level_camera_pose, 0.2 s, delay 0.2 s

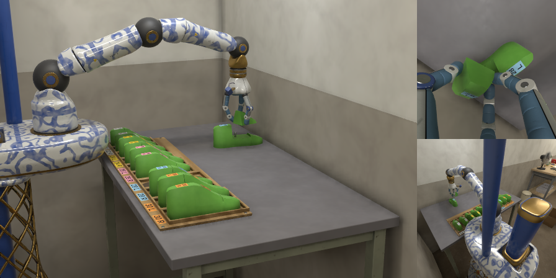R 95 500 2031, -1 100 1, -60 -1 80, 34, tips 0 -47 148, 11 10 147, -9 11 147. Base. Camera 1456, 0 27 96, 100 2 0
R524625758499600501440499580034t500500500i500500500m500500500 B500500500

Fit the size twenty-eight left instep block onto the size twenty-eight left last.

R520625769499600502468498595020t500517497i496488496m503488496
